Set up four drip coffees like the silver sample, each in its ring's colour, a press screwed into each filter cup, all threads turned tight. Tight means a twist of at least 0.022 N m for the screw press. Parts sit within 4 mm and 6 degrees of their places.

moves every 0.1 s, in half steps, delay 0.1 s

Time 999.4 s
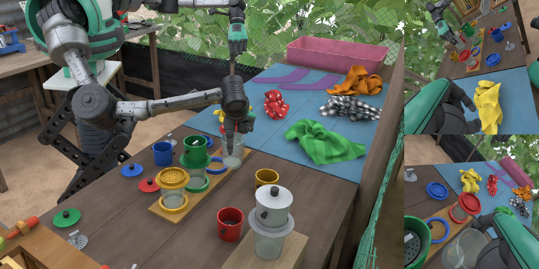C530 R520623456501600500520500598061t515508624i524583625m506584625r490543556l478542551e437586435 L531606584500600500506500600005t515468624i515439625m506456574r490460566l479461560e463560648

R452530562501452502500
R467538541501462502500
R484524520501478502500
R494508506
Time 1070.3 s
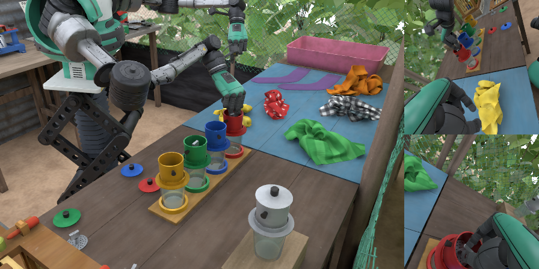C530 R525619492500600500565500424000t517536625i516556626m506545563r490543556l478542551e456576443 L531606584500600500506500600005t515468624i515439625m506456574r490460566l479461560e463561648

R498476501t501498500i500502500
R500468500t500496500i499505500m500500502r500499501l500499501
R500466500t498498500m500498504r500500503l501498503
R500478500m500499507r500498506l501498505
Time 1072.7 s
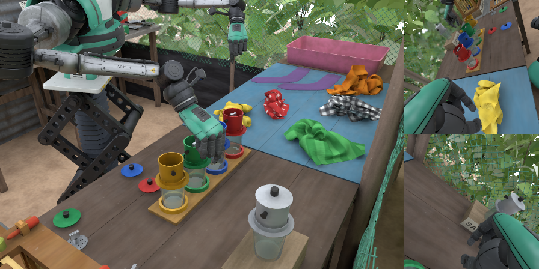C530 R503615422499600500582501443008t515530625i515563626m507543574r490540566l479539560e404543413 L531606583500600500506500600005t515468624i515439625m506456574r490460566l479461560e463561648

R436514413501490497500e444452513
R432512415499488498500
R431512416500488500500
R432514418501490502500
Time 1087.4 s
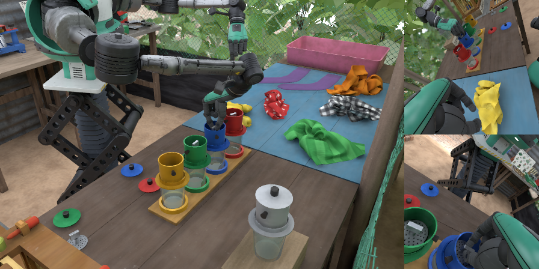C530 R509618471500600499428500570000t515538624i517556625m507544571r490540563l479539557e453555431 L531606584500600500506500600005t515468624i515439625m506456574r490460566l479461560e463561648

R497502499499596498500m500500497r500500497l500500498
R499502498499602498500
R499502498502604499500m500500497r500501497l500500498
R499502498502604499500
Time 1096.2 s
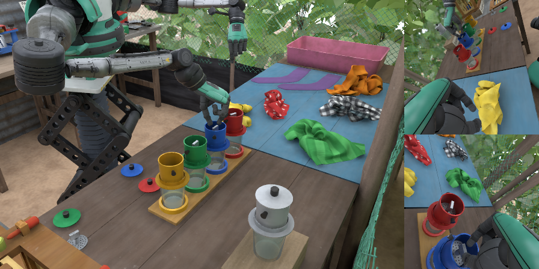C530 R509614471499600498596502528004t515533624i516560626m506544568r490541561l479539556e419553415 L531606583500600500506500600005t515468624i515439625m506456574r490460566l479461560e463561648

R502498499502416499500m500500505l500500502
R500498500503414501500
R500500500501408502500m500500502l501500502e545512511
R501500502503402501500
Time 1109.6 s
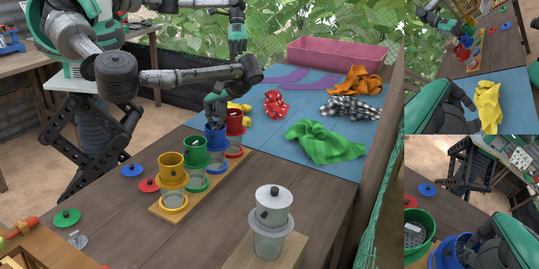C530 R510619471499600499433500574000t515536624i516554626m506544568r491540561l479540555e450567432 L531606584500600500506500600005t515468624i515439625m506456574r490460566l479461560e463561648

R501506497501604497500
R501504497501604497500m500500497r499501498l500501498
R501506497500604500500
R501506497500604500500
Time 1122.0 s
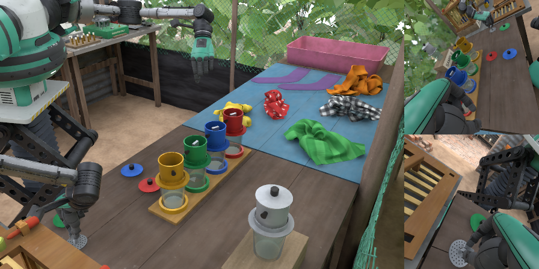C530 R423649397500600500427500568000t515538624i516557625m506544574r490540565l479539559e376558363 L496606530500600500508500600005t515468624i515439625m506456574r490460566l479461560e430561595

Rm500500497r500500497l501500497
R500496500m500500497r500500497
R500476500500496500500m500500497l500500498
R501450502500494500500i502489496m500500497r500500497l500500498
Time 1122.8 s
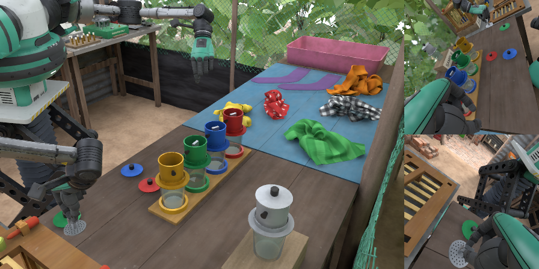C530 R425635398500600500421500561000t515539624i517557625m506544566r491540558l479540553e375553362 L496606530500600500508500600005t515468624i515439625m506456574r490460566l479461560e430561595

R565430534501480502500t502510497r499501499l500501499e557530510
R574442540501482502500
R581450543500480500500
R582456544500480500500t502511496m500501499r500502499
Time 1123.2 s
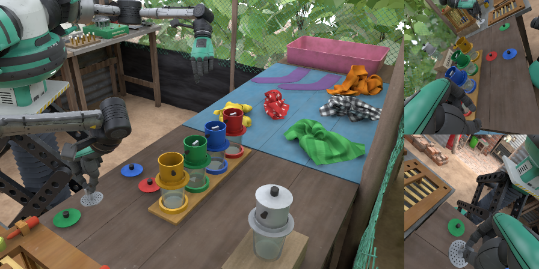C530 R437619404500600500413500550000t515539624i517557625m506544564r490541557l478541551e386558365 L496606530500600500508500600005t515468624i515439625m506456574r490460566l479461560e430561595

R583460546500482500500e596514540
R584460548500482500500e595488543
R585460545499480498500e594472548
R585460545499480498500e590460553
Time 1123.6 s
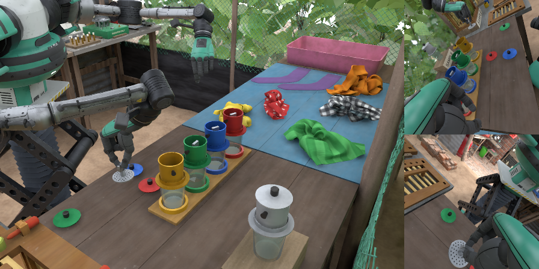C530 R455610414500600500407500536000t515539624i517557625m506545563r490543556l478541551e406562373 L496606530500600500508500600005t515468624i515439625m506456574r490460566l479461560e430561595

R585464545499480498500e588446562
R582470544502480499500e581444569
R567490537501484497500e563460564
R548512526499488498500e544480552
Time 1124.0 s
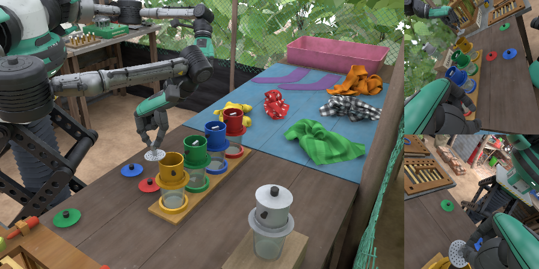C530 R473602424500600500402500522000t515539624i517557625m506545563r490543556l478541551e425551387 L497606530500600500508500600005t515468624i515439625m506456574r490460566l479461560e430561595

R525516512499492498500e521492529
hold
hold
hold
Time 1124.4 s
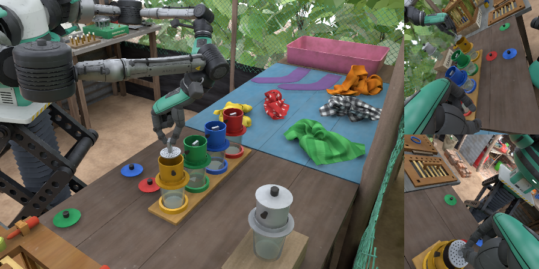C530 R480604428500600499401500516000t515539624i517557625m506545563r490543556l478541551e431549394 L497606530500600500508500600005t515468624i515439625m506456574r490460566l479461560e430561595

hold
R501500502
R501504502
R501514502503500501500
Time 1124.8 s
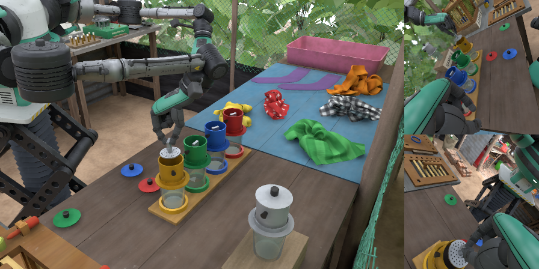C530 R480604428500600499401501516000t515539624i517557625m506545563r490543556l478541551e431549394 L496606530500600500508500600005t515468624i515439625m506456574r490460566l479461560e430561595

R500526500e502498503
R500534500e503498505
R500536500e503506505
R498536501e502512503
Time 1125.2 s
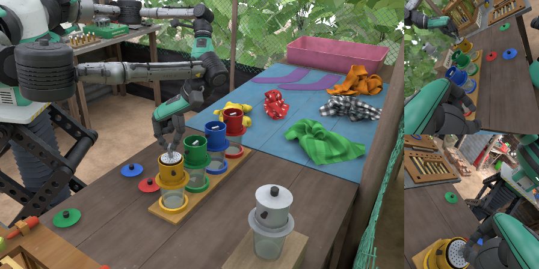C530 R480609428500600501401500516000t515539624i517557625m506545563r490543556l478541551e431549395 L496606530500600500508500600005t515468624i515439625m506456574r490460566l479461560e430561595

R500526500
R500512500t503510496i501489496
hold
hold
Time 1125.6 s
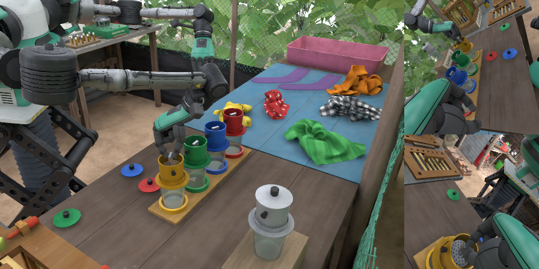C530 R480615428500600501401500516000t516539624i517557625m506545563r490543556l478541551e432551396 L497606530500600500508500600005t515468624i515439625m506456574r490460566l479461560e430561595

hold
hold
hold
R499504498
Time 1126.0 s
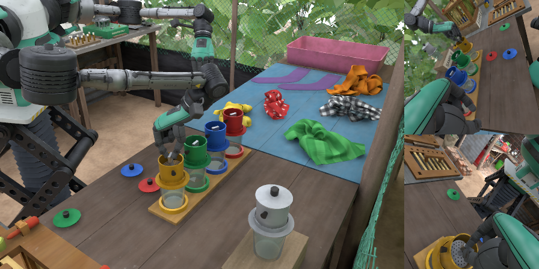C530 R480615428500600501401500516000t516539623i516557625m506545563r490543556l478541551e432551396 L496606530500600500508500600005t515468624i515439625m506456574r490460566l479461560e430561595

R497508499
R497510499
R499510498
R499510498498500501500
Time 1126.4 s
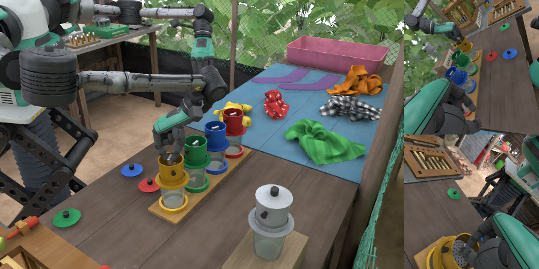C530 R480617428500600501401500516000t516539623i516557625m506545563r490543556l478541551e431552396 L496606530500600500508500600005t515468624i515439625m506456574r490460566l479461560e430561595

R498510501
R498510501
R500508500
R500500500
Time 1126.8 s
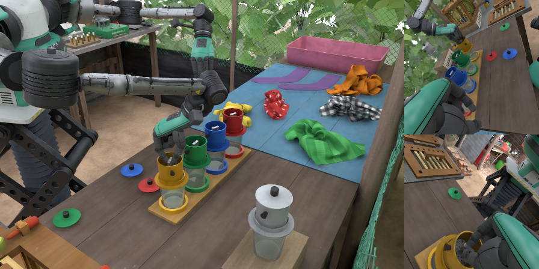C530 R480619428500600500401500516000t516539623i516557625m506545563r490543556l478541551e432553396 L496606530500600500508500600005t515468624i515439625m506456574r490460566l479461560e430561595

hold
Rt501511497
hold
hold
hold
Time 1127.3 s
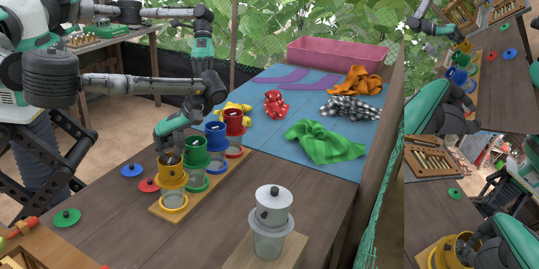C530 R480618428500600500401500516000t516539624i516557625m506545563r490543556l478541551e432553396 L496606530500600500508500600005t515468624i515439625m506456574r490460566l479461560e430561595

R500500500
R500500500500518500500
R500502500499548498500
R502502499499576498500
R501502497502592499500
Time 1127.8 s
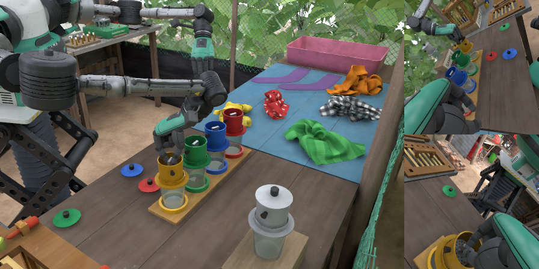C530 R480619428500600499405500532000t516539624i516557625m506545563r490543556l478541551e430553394 L496606530500600500508500600005t515468624i515439625m506456574r490460566l479461560e430561595

R501502497502600499500t501510496
R501502497500604500500
R501504497500604500500
R499502496502604499500
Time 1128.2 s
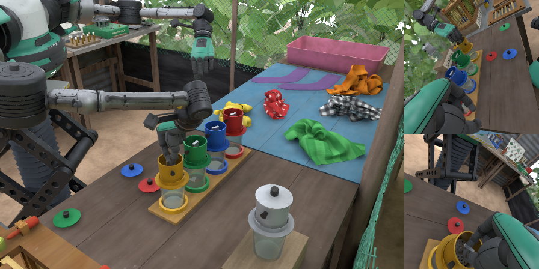C530 R480619428500600499449501586000t516539624i516557625m506545563r490543556l478541551e419555382 L496606530500600500508500600005t515468624i515439625m506456574r490460566l479461560e430561595

R499502496502604499500
R499502496501602497500
R498502497501602497500
R499504498502604499500
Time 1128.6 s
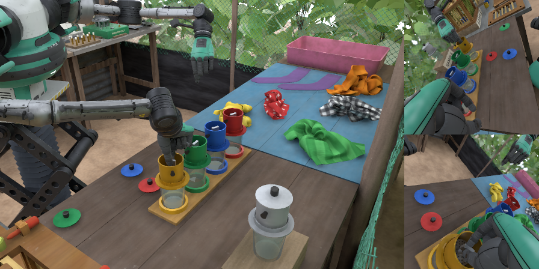C530 R480619427500600499522501597000t516538624i516556625m506545563r490543556l478541551e403554370 L496606530500600500508500600005t515468624i515439625m506456574r490460566l479461560e430561595

R497504499502602499500
R497504499499600498500
R497504499499602498500
R498502501500604500500
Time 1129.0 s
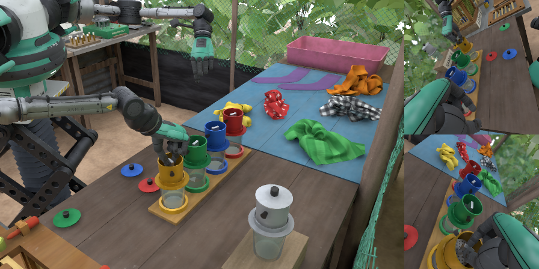C530 R480619427499600499583501556000t516539624i516556625m506545563r490543556l478541551e393552366 L496606530500600500508500600005t515468624i515439625m506456574r490460566l479461560e430561595

R498504501500606500500
R500504500499606498500
R500504500497604499500
R499504503497596499500
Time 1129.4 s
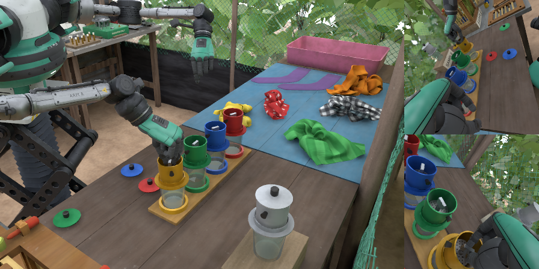C530 R480619427499600501598501482000t516538624i516556625m506545563r490543556l478541551e398555368 L496606530500600500508500600005t515468624i515439625m506456574r490460566l479461560e430561595

R499502503497562499500
hold
R499504498
hold
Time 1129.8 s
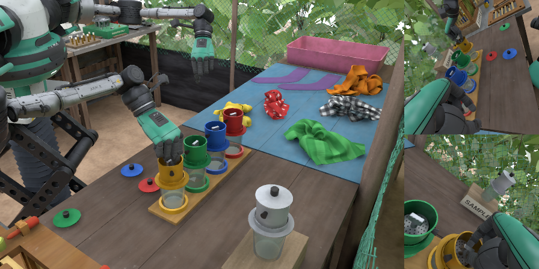C530 R480619427500600500580500440000t516538624i516556625m506545563r490543556l478541551e407559374 L497606530500600500508500600005t515468624i515439625m506456574r490460566l479461560e430561595

Rt500508498i501492498
R500502500498500501500t500503499i500497499
R500500500t500499500i500501500
Rt500499500i500501500
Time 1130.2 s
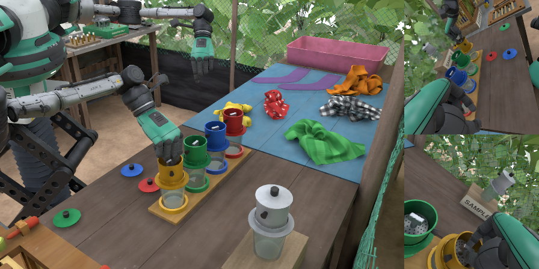C530 R480619427500600500580500440000t515538624i516556625m506545563r490543556l478541551e408559374 L496606530500600500508500600005t515468624i515439625m506456574r490460566l479461560e430561595

R499496498498496501500t500499500i500501500
R500486500498476501500
R500476500500448500500e462474475
R500476500503420501500e438468464
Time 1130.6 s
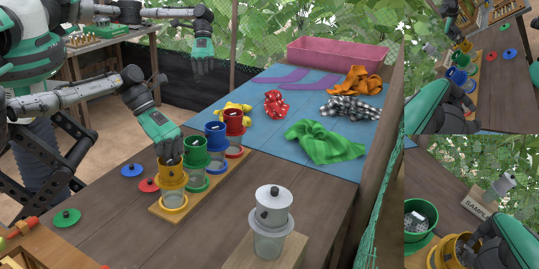C530 R480618427499600499584500446001t515536624i516558625m506545563r490543556l478541551e406558373 L497606530500600500508500600005t515468624i515439625m506456574r490460566l479461560e430561595

R499482498503400501500t500499500m500500502r500499502l500499502e430472467
R499488498502398499500t500498500i500501500m500498504r500497503e441478476
R499496498502406499500i500502500m500498508r500498506l500498505
R500498500502412499500t500498500m500499504
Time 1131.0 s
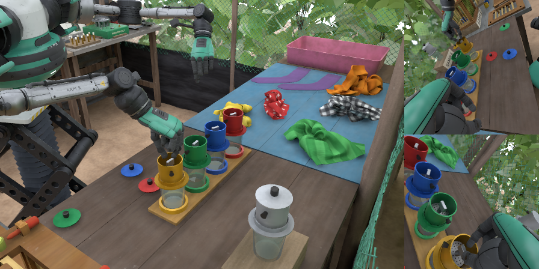C530 R479614427499600499600501509001t515535624i516558625m506545565r490542558l478541553e394553366 L496606530500600500508500600005t515468624i515439625m506456574r490460566l479461560e430561595

R502498499502416499500m500500502r500500503
R503498498500416500500m500500502r500500502l501500502
R502498499501414502500r500500502
R501500502503410501500m500500502r500500502l501500502
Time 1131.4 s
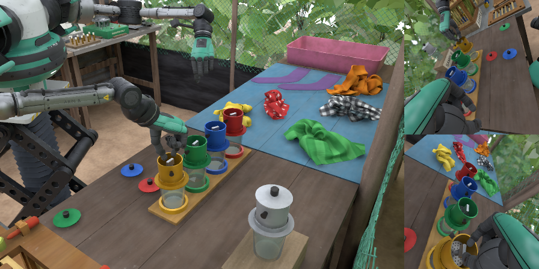C530 R479614427499600498574502567003t515533624i516560625m507543570r490541563l478539557e393552366 L496606530500600500508500600005t515468624i515439625m506456574r490460566l479461560e430561595

R501500502503404501500m500500502r500500502l500500502
R501500502501396502500m500500502r500500502e574514535
R499498503500390500500m500500502
R499498503500388500500m500500502
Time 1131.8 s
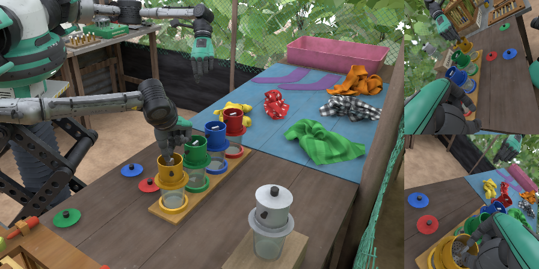C530 R479614427499600499513501599003t515533624i516560625m507543572r490541565l479539559e404555371 L496606530500600500508500600005t515468624i515439625m506456574r490460566l479461560e430561595

R499500503501392502500e584506562
R500500500499400503500
R500504500498420501500
R499514498497448499500
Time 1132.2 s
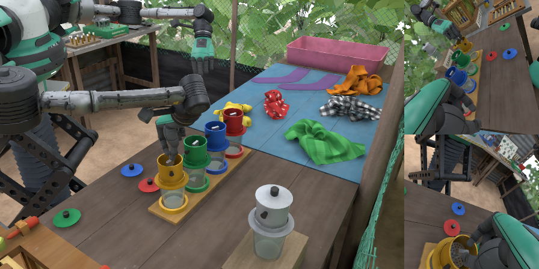C530 R480614427500600500439499579003t515533624i516560625m507543574r490541566l478539559e420557383 L497606530500600500508500600005t515468624i515439625m506456574r490460566l479461560e430561595

R499520498497470499500t500504501i500497501
R499520498
R499514498t500504500i500496500
R500506500t500506500i501494500
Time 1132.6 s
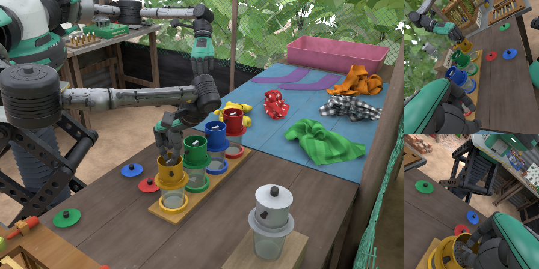C530 R480617427500600500420500560000t515536625i516558626m507543574r490541566l478539560e425558388 L496606530500600500508500600005t515468624i515439625m506456574r490460566l479461560e430561595

Rt500503499i500497499
Rt500507498i501493497m500500499r500500499l500500499
Rt501511496i502489495m500500497r500500497l501500497
Rt501513495i502487495
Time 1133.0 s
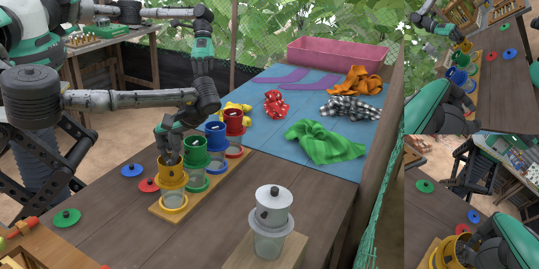C530 R480618427500600499420500561000t515537625i516557626m507543574r490541566l478539559e425558388 L496606530500600500508500600005t515468624i515439625m506456574r490460566l479461560e430561595

Ri502487495m500500497r500500497l501501497
R497498499m500500497r500500497l501501498
Rm500500497l500500498
Rm500500497r500500497l500500498
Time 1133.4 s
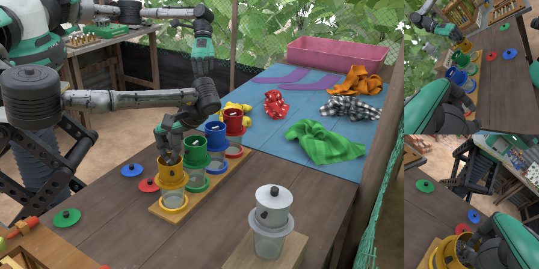C530 R480618427500600499420500561000t515538624i516556625m507543570r490541562l479540556e425558388 L496606530500600500508500600005t515468624i515439625m506456574r490460566l479461560e430561595

R500500500
Rm500500497r500501497l500501498
hold
R498498501500502500500m500500497r499501498l500501498
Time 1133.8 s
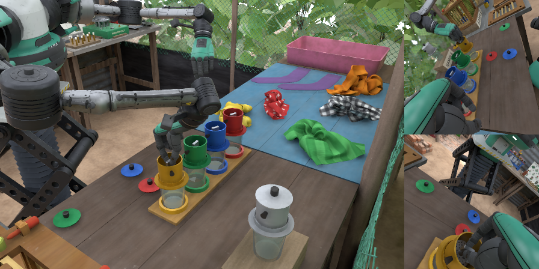C530 R480618427500600499420500561000t515538624i516556625m507543567r490541559l479540553e425558388 L496606530500600500508500600005t515468624i515439625m506456574r490460566l479461560e430561595

R498500501500520500500
R500502500500542500500
R499504498500570500500m500501498r500501499l500501499
R499504498499590498500
